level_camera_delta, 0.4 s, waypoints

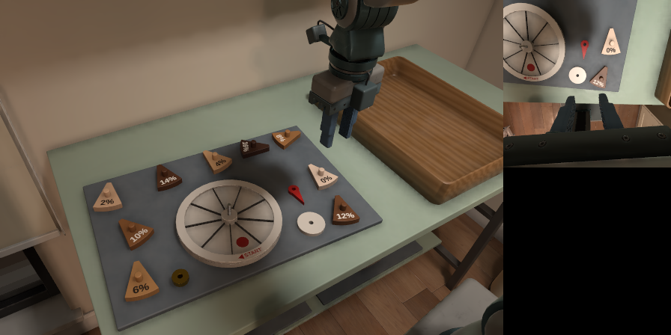R 154 416 528, 0 100 -1, 81 0 59, 34. Base. Camera 639, 2 69 73, 100 -3 0

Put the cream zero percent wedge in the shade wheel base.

R513638593501500500500 B500500500
